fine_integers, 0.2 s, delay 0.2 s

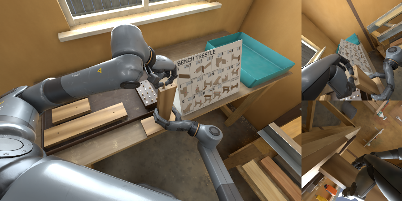R 469 59 952, 74 67 1, -67 74 -1, 63, tips 17 8 124, 27 87 125, 6 88 124, -16 88 121. L 463 74 1131, 3 -3 -100, -82 57 -4, 0, tips 17 -36 107, 25 -54 109, 6 -45 64, -14 -43 57. Base. Camera 120 21 1499, 57 17 -80, 29 -96 0
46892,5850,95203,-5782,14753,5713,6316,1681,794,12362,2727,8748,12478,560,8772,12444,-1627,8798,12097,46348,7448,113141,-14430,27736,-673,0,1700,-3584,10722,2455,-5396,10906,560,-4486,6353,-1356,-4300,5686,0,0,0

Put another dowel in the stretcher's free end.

46921,5813,94795,-5791,14822,5707,4840,2357,5596,11061,2826,6041,12175,360,6989,12140,-2127,8102,12096,46426,7486,112643,-14431,27744,-670,0,1837,-4163,10507,2458,-4820,10585,560,-4488,6344,-1344,-4304,5678,1,0,1
